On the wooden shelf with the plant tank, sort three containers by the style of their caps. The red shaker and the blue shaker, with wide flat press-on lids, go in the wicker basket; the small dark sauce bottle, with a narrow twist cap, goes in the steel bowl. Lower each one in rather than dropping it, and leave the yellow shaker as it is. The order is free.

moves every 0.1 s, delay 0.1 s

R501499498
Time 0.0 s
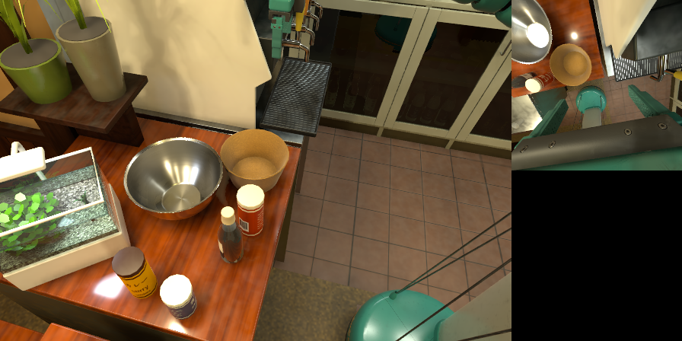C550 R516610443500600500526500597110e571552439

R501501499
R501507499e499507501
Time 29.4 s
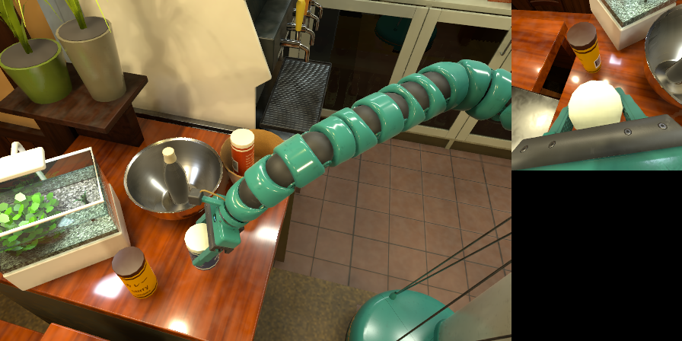C550 R467672337439579488481500598066e554611372

R504494509500502500500
R504493510
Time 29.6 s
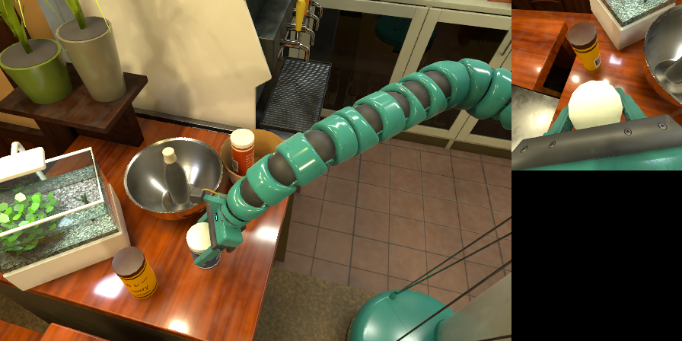C550 R468671338439579488481500598066e555611373

R506495511500502500500e516572483
R508497511500503501500e520583475
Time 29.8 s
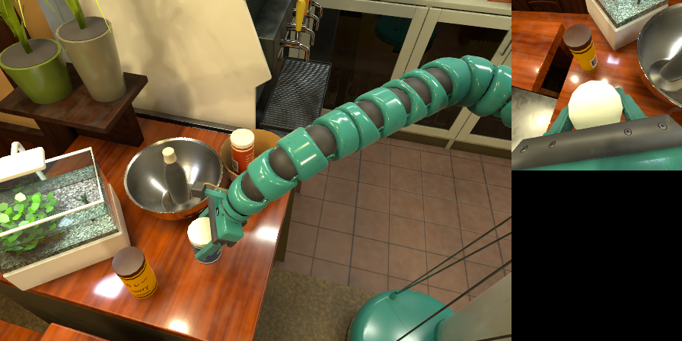C550 R468669340439579489482500598066e556610374

R511497524e524578473
R512496541500510499500e523561474
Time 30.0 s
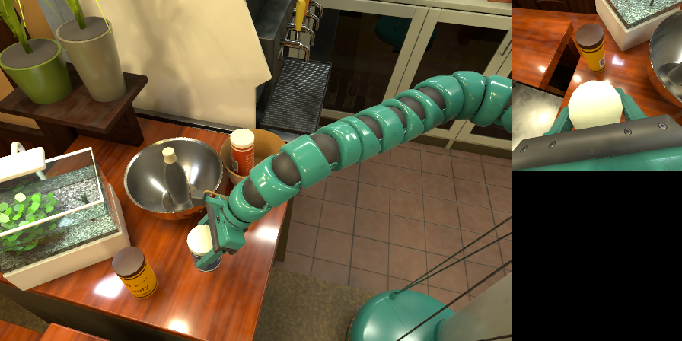C550 R469668334438578486477499597066e556618372

R515505548e523552477
R517509547500511497500e520540479
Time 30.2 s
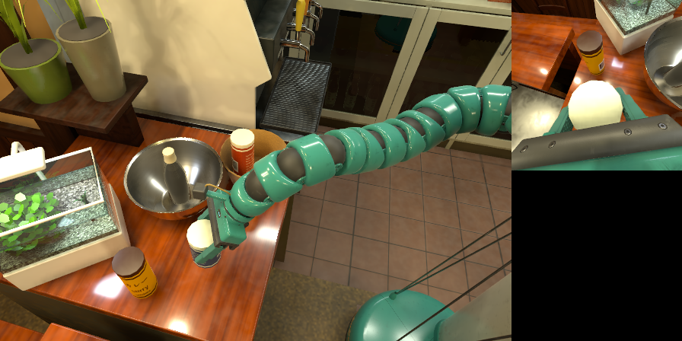C550 R469665337437577487479500598066e559625369

R517509537e516526483
R515502524501506498500e511513485
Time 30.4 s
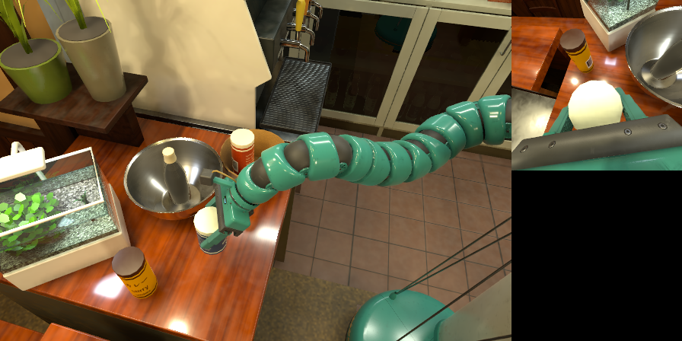C550 R473667347438578490486501599066e563633365

R517493522501505499500e512507483
R522491528501506500500e515506481
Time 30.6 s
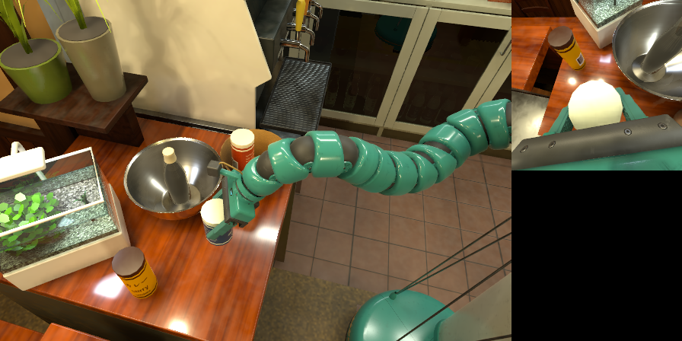C550 R476667352439579493489501599066e566636362

R526490533501507500500e515503483
R527492534501507499500e511505485
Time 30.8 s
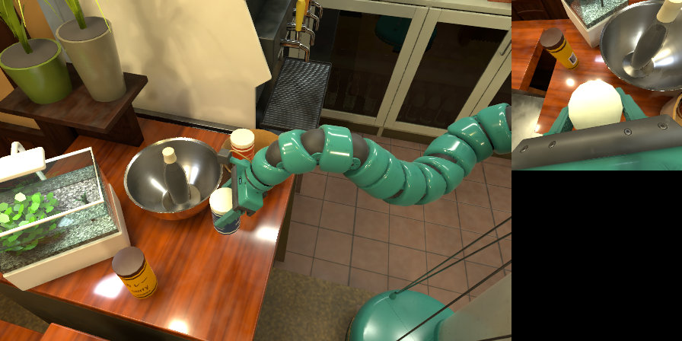C550 R481665359438578495493501600066e570637358

R527492535502507499500e505506488
R528491536502507499500
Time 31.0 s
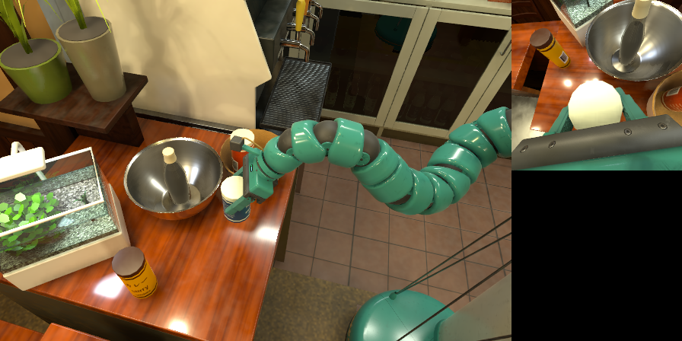C550 R486663367438579498498501600066e573638355

R528491537501507500500
R528492541501507500500
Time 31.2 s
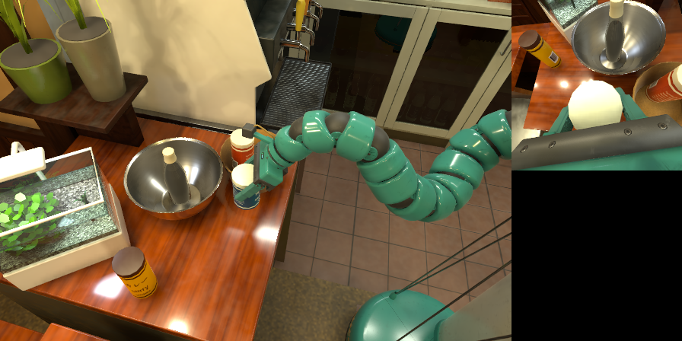C550 R492662375438579501503501600066e574639353

R525493546501508499500
R521496549501509499500
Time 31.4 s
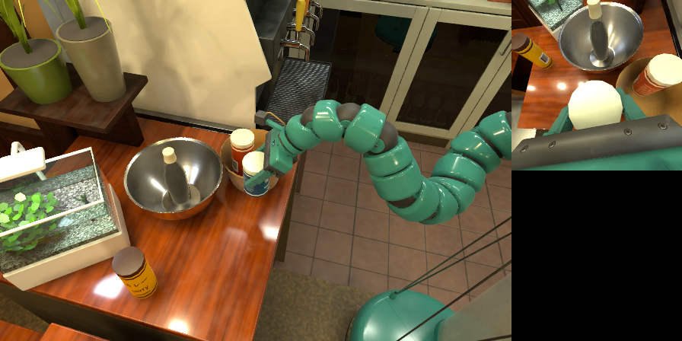C550 R498660385438578505508500600066e576639353

R517499549501508500500
R514500549501508500500
